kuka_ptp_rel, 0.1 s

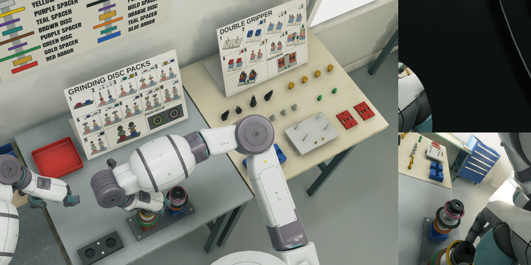R joints 150 11 -99 101 130 -115 -151, 553 56 151, 0 0 -100, -50 -87 0, 21, tips 24 27 133, 26 83 136, 8 54 93. L joints 149 58 -97 89 138 -96 -77, 679 307 215, 0 0 -100, 41 91 0, 29, tips 24 -24 133, 25 -92 135, 9 -54 92. Torso joints 281. Base. Camera 86 334 1676, 36 -33 -87, -50 -86 11

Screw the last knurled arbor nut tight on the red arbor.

R: PTP_REL {A1 0.02, A2 0.07, A3 -0.10, A4 -0.14, A5 0.46, A6 0.23, A7 0.80}
R: GRIP(3.7)
R: SET_thumb({thumb_x 0.5, thumb_y 5.6, thumb_z -2.0})
R: SET_index({index_x 1.1, index_y -5.2, index_z -2.4})
R: SET_middle({middle_x 0.0, middle_y -0.5, middle_z -2.0})
L: GRIP(28.7)
